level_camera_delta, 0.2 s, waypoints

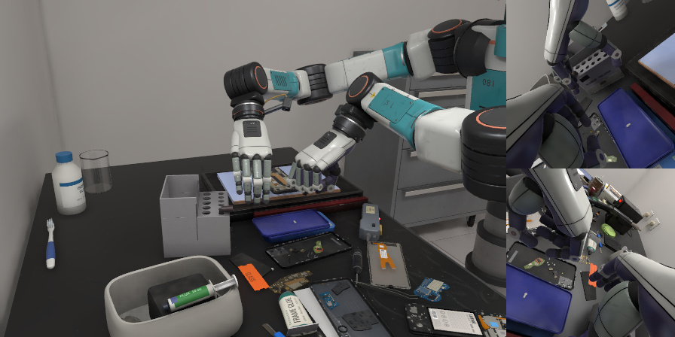R 12 341 807, 0 100 0, 12 0 -99, 82, tips 15 -1 122, 21 96 121, 4 97 123, -12 97 120, -28 95 102. L 117 352 791, 0 100 0, 94 0 33, 1, tips 18 -33 104, 19 -62 105, 6 -37 87, -9 -32 78, -18 -32 70. Camera 1198, 0 35 94, 100 0 0

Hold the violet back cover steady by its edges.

R501517494500484500499t500500500i500499500m500500500r500501500l500500500 L491512517500500500501t500501500i500500500m499500500r500500500l501500500
